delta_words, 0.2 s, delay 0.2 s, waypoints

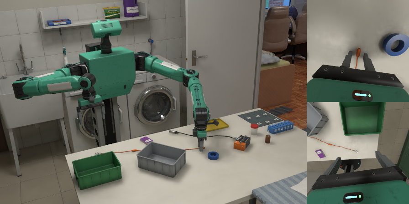R -351 688 1481, 0 100 0, -87 0 -50, 110. L 225 940 1578, 0 100 0, 2 0 -100, 36. Camera 953, -2 38 93, 100 5 0

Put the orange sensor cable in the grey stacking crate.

R right 0 tipaway 0 L left 4 ccw 1 close 36
